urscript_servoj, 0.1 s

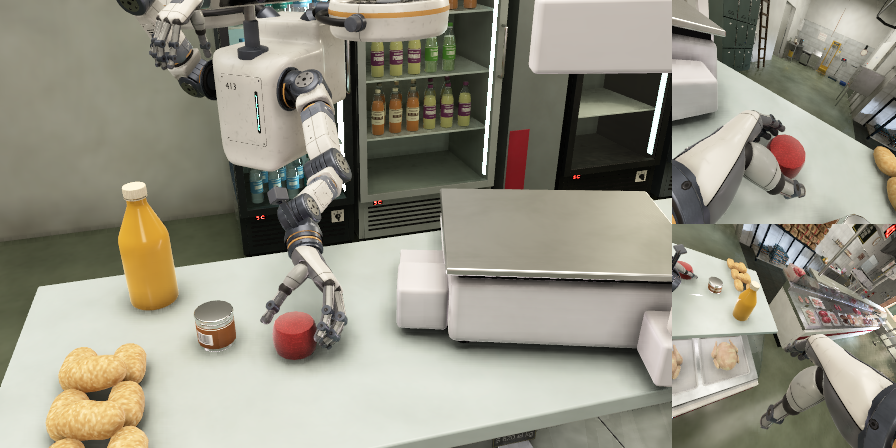R joints 148 9 -83 85 -70 101 -100, 320 55 350, 0 0 -100, 100 0 0, 96, tips 15 -12 123, 21 106 124, 4 106 125, -13 107 122, -28 104 102. L joints 54 38 -12 43 0 -41 103, 659 546 44, 83 0 -55, -1 -100 -1, 88, tips 15 4 124, 21 -97 125, 4 -99 125, -12 -98 122, -27 -96 106. Torso joints 830. Camera 1287 1037 603, -75 -49 -44, -53 85 -4
servoj([2.5875, 0.1515, -1.4497, 1.4900, -1.2133, 1.7673, -1.7452]) # right
rq_move(0) # right
set_thumb([0.015, -0.012, 0.123]) # right
set_index([0.021, 0.106, 0.124]) # right
set_middle([0.004, 0.106, 0.125]) # right
set_ring([-0.013, 0.107, 0.122]) # right
set_little([-0.028, 0.104, 0.102]) # right
servoj([0.9379, 0.6561, -0.2135, 0.7560, 0.0063, -0.7127, 1.8001]) # left
rq_move(23) # left
set_thumb([0.015, 0.004, 0.124]) # left
set_index([0.021, -0.097, 0.125]) # left
set_middle([0.004, -0.099, 0.125]) # left
set_ring([-0.012, -0.098, 0.122]) # left
set_little([-0.027, -0.096, 0.106]) # left
set_torso([0.830])

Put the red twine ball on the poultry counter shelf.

servoj([0.9506, 0.6477, -0.2169, 0.7310, -0.0058, -0.7001, 1.8055]) # left
rq_move(22) # left
set_thumb([0.014, 0.005, 0.124]) # left
set_middle([0.004, -0.098, 0.125]) # left
set_little([-0.028, -0.099, 0.105]) # left
